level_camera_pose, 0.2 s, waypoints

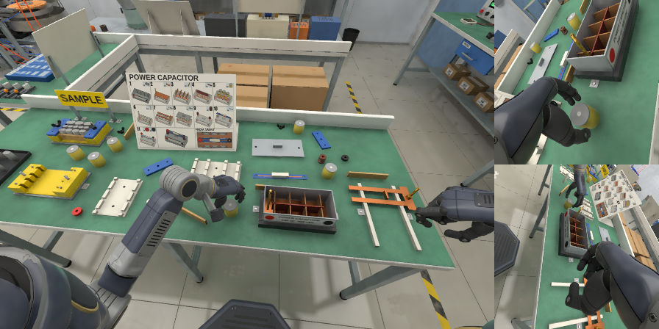R 407 439 180, 0 100 0, -86 0 51, 13, tips 17 27 106, 17 66 108, 6 44 74, -10 40 66, -22 40 59. L -55 594 329, 0 100 0, -77 0 -63, 52, tips 15 -13 125, 23 -81 126, 6 -80 126, -10 -40 66, -21 -39 60. Base. Head 6 50. Camera 647, 0 77 64, 100 0 0
R602610295500600500414500551013t500500500i500500500m500500500r500500500l500500500 L486648332500600500423500437052t500500500i500500500m500500500r500500500l500500500 B500500500 E500500

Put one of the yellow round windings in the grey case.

Rt501500500r500500499 L486649332500600500423500437044t500497500i501505500m500505500l501500499
